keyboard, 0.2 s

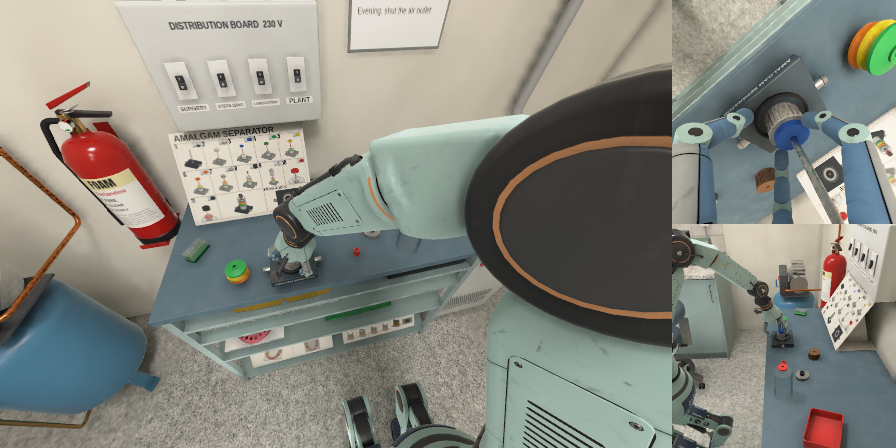R -118 504 364, -23 92 31, -57 -38 73, 58, tips 0 -47 147, 30 14 147, -29 13 147. Base. Head -11 46. Camera 573, 0 72 70, 100 0 0

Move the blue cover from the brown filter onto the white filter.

> r20 z23 thumb 0 -2 0 index 11 8 -1 middle -11 8 -1
